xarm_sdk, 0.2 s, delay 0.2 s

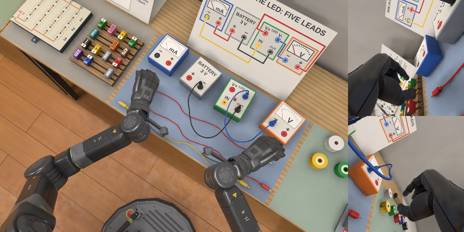R 585 -73 944, 42 -56 -71, 89 14 43, 10, tips 16 29 124, 15 65 126, 6 43 74, -10 40 66, -21 39 60. L 514 404 888, 29 65 -71, -90 -7 -43, 10, tips 15 -29 124, 15 -64 125, 7 -43 74, -10 -40 66, -21 -39 60. Base. Camera 287 53 1873, 19 18 -96, 66 -75 -1
right.set_servo_cartesian([584.9, -73.5, 944.1, 149.0, 34.2, 80.0])
right.set_gripper_position(87)
right.move_thumb(15.5, 29.1, 124.3)
right.move_index(14.9, 64.9, 125.7)
right.move_middle(6.5, 43.1, 74.1)
right.move_ring(-10.0, 40.2, 66.0)
right.move_little(-21.1, 38.7, 59.9)
left.set_servo_cartesian([514.0, 404.1, 888.5, -148.8, 34.2, -66.9])
left.set_gripper_position(84)
left.move_thumb(15.5, -29.1, 124.1)
left.move_index(15.4, -64.3, 125.4)
left.move_middle(6.5, -43.1, 73.9)
left.move_ring(-9.9, -40.4, 66.0)
left.move_little(-21.0, -39.2, 59.7)
base.move(0.0, 0.0, 0.0)

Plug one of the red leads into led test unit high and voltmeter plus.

right.set_servo_cartesian([586.4, -72.5, 887.4, 164.2, 42.7, 88.8])
right.set_gripper_position(88)
right.move_thumb(15.4, 29.3, 124.3)
right.move_index(14.8, 64.2, 125.6)
right.move_middle(6.3, 43.2, 74.0)
right.move_ring(-10.0, 40.4, 65.2)
right.move_little(-21.1, 39.1, 59.5)
left.set_servo_cartesian([518.9, 405.9, 863.5, -164.3, 42.7, -73.4])
left.set_gripper_position(88)
left.move_thumb(15.8, -28.3, 124.6)
left.move_index(15.4, -63.8, 125.3)
left.move_middle(6.5, -43.2, 74.1)
left.move_ring(-9.9, -40.5, 66.3)
left.move_little(-20.7, -39.1, 59.7)
base.move(-0.1, 0.1, 0.0)
